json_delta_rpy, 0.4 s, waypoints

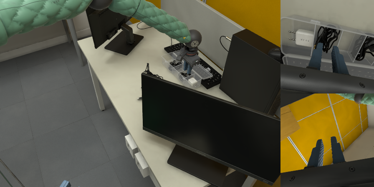R 559 47 545, 9 100 3, -99 9 11, 17. L 624 972 68, -4 4 -100, -73 68 6, 21. Camera 742 -66 951, -25 65 -72, 95 31 -5

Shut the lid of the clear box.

{"left": {"position": {"x": 0.4, "y": 0.0, "z": 27.4}, "rotation": {"roll": -2.2, "pitch": -2.5, "yaw": 0.0}}}
